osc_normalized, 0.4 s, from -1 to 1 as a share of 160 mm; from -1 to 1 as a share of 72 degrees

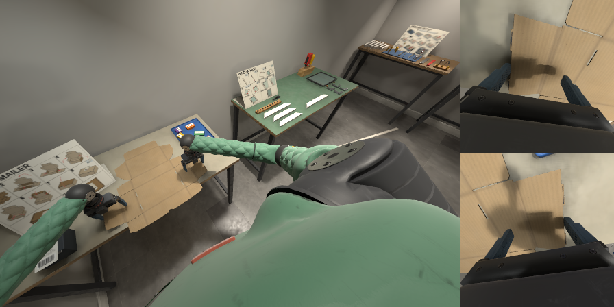R 680 -190 42, 0 4 -100, -1 -100 -4, 103. L 684 276 42, 0 -3 -100, 0 -100 3, 103. Base. Camera 123 -44 845, 49 -38 -79, -60 -80 1

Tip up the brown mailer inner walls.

[0.001, -0.043, -0.020, 0.002, -0.001, -0.001, -0.82, -0.001, 0.034, -0.021, -0.007, -0.002, -0.004, -0.82, 0.000, 0.000, 0.000]
